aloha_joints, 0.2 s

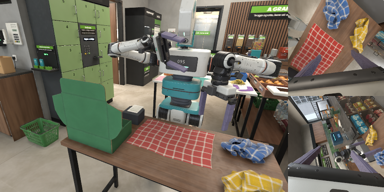R joints 106 39 -83 112 65 -27 -21, 519 76 481, 53 83 -16, -44 11 -89, 128. L joints 99 42 -87 87 96 -100 2, 511 233 218, 0 0 -100, 70 72 0, 128. Torso joints 402. Base. Camera 1186 205 558, -85 -38 -36, -42 91 2
[1.721, 0.726, -1.510, 1.518, 1.676, -1.739, 0.036, 1.00, 1.856, 0.674, -1.447, 1.960, 1.134, -0.478, -0.373, 1.00, 0.402, 0.000, 0.000, 0.000]

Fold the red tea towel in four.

[1.722, 0.726, -1.510, 1.518, 1.676, -1.740, 0.036, 1.00, 1.836, 0.633, -1.456, 1.916, 1.364, -0.719, -0.135, 1.00, 0.402, 0.000, 0.000, 0.000]
